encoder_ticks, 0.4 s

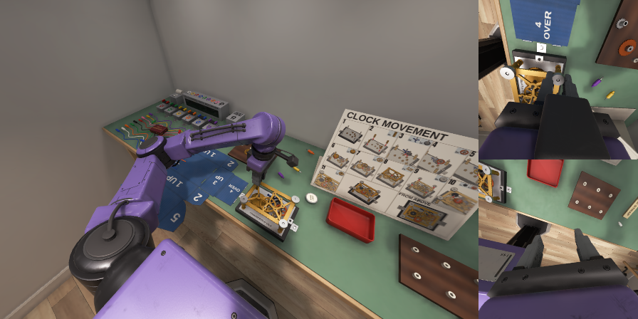R joints 152 58 69 109 75 142 -31, 370 -247 315, 0 0 -100, 46 -89 0, 62. L joints 75 47 116 116 -40 -139 -156, 439 163 88, 0 1 -100, 100 -8 0, 23. Torso joints 673. Base. Head 32 46. Camera 118 42 539, 58 37 -72, 53 -85 0
3772,2705,2834,3284,2900,3668,1697,62,2901,2586,3372,3367,1593,470,272,23,673,0,0,2048,2414,2576

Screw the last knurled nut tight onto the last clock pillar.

3773,2705,2834,3284,2900,3669,1696,62,2936,2598,3333,3367,1582,514,444,38,672,0,0,2048,2413,2576
